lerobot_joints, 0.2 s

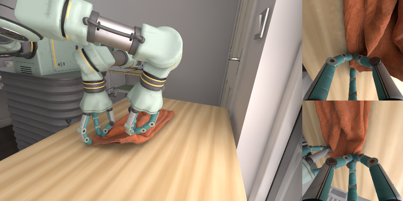R joints 101 24 -115 65 -91 108 -144, 542 -185 826, -33 8 -94, 76 -57 -32, 3, tips 0 -9 147, 8 3 146, -10 5 146. L joints 84 -17 -91 74 -133 113 78, 413 -183 778, 0 5 -100, 91 41 3, 27, tips 0 10 146, 8 -5 147, -39 -22 146. Torso joints 230. Base. Camera 725 -540 1050, -34 89 -32, 93 37 5
{"right_j1.pos": 101.1, "right_j2.pos": 24.3, "right_j3.pos": -115.0, "right_j4.pos": 65.4, "right_j5.pos": -91.4, "right_j6.pos": 108.2, "right_j7.pos": -144.2, "right_grip.pos": 2, "right_thumb_x.pos": 0.0, "right_thumb_y.pos": -8.5, "right_thumb_z.pos": 146.5, "right_index_x.pos": 7.8, "right_index_y.pos": 3.2, "right_index_z.pos": 146.4, "right_middle_x.pos": -9.6, "right_middle_y.pos": 5.0, "right_middle_z.pos": 146.0, "left_j1.pos": 84.4, "left_j2.pos": -16.6, "left_j3.pos": -90.5, "left_j4.pos": 73.9, "left_j5.pos": -133.0, "left_j6.pos": 113.2, "left_j7.pos": 77.7, "left_grip.pos": 19, "left_thumb_x.pos": 0.0, "left_thumb_y.pos": 10.1, "left_thumb_z.pos": 146.4, "left_index_x.pos": 8.5, "left_index_y.pos": -5.0, "left_index_z.pos": 146.7, "left_middle_x.pos": -39.3, "left_middle_y.pos": -22.4, "left_middle_z.pos": 146.2, "t1.pos": 230.1, "forward.pos": 0.0, "left.pos": 0.0, "turn_left.pos": 0.0}

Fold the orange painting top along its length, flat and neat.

{"right_j1.pos": 101.1, "right_j2.pos": 24.3, "right_j3.pos": -115.0, "right_j4.pos": 65.3, "right_j5.pos": -91.4, "right_j6.pos": 108.3, "right_j7.pos": -144.3, "right_grip.pos": 0, "right_thumb_x.pos": 0.0, "right_thumb_y.pos": -6.3, "right_thumb_z.pos": 145.2, "right_index_x.pos": 5.2, "right_index_y.pos": 3.0, "right_index_z.pos": 145.3, "right_middle_x.pos": 0.9, "right_middle_y.pos": -0.6, "right_middle_z.pos": 140.2, "left_j1.pos": 84.1, "left_j2.pos": -16.5, "left_j3.pos": -90.7, "left_j4.pos": 73.8, "left_j5.pos": -133.1, "left_j6.pos": 112.9, "left_j7.pos": 77.7, "left_grip.pos": 19, "left_thumb_x.pos": 0.0, "left_thumb_y.pos": 10.2, "left_thumb_z.pos": 146.7, "left_index_x.pos": 8.8, "left_index_y.pos": -4.5, "left_index_z.pos": 146.6, "left_middle_x.pos": -39.4, "left_middle_y.pos": -22.3, "left_middle_z.pos": 146.1, "t1.pos": 230.1, "forward.pos": 0.1, "left.pos": 0.1, "turn_left.pos": 0.0}
